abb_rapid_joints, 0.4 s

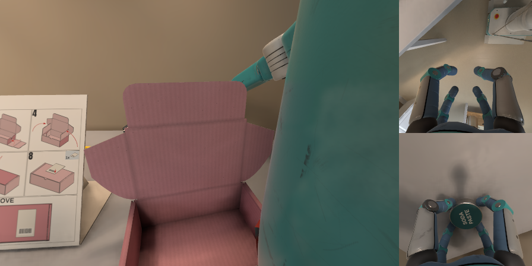R joints 34 73 -60 36 -73 65 -172, 350 -738 814, 0 1 -100, 71 -70 -1, 54, tips 0 -33 124, 34 0 124, 0 35 124, -34 0 124. L joints 67 55 -65 126 -105 92 -52, 380 190 984, 14 1 -99, -70 -71 -11, 44, tips 0 29 123, 29 0 123, 0 -29 123, -29 0 123. Torso joints 498. Base. Head -60 23. Camera 122 -80 1127, 46 -80 -40, -87 -50 0
T_ROB_R: MoveAbsJ [34.1,73.4,-60.4,35.9,-72.7,64.7,-172.3], vmax, fine, tool0;
T_ROB_R: g_MoveTo 54.1;
T_ROB_R: Set_thumb [0.0,-32.7,123.5];
T_ROB_R: Set_index [34.3,0.0,123.6];
T_ROB_R: Set_middle [0.0,34.8,123.6];
T_ROB_R: Set_ring [-33.7,0.0,123.5];
T_ROB_L: MoveAbsJ [67.4,55.3,-64.7,126.3,-104.9,91.5,-51.9], vmax, fine, tool0;
T_ROB_L: g_MoveTo 44.5;
T_ROB_L: Set_thumb [0.0,29.2,123.2];
T_ROB_L: Set_index [28.9,0.0,123.0];
T_ROB_L: Set_middle [0.0,-28.6,123.4];
T_ROB_L: Set_ring [-28.9,0.0,123.1];
Set_torso [498.2];
Set_base [0.0,0.0,0.0];
Set_head [-60.0,23.3];

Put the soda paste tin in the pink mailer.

T_ROB_R: MoveAbsJ [34.0,73.5,-60.4,35.9,-72.7,64.7,-172.2], vmax, fine, tool0;
T_ROB_R: g_MoveTo 36.8;
T_ROB_R: Set_thumb [0.0,-19.4,119.4];
T_ROB_R: Set_index [15.5,0.0,117.6];
T_ROB_R: Set_middle [0.0,15.7,117.6];
T_ROB_R: Set_ring [-16.2,0.0,117.7];
T_ROB_L: Set_thumb [0.0,29.7,123.1];
T_ROB_L: Set_index [29.0,0.0,122.9];
T_ROB_L: Set_middle [0.0,-28.7,123.3];
T_ROB_L: Set_ring [-29.0,0.0,123.0];
Set_head [-59.9,23.3];
